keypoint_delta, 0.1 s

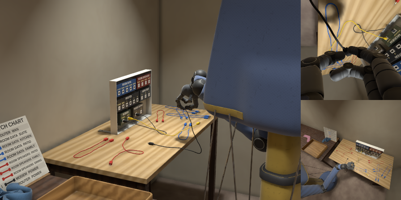R 193 558 2167, -31 78 55, -91 -40 5, 0, tips 0 -26 166, 15 1 171, -15 -25 119. Base. Camera 1573, 0 23 97, 100 0 0

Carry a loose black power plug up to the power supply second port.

R508498519501501500493497499t500516493i500477483m500500500
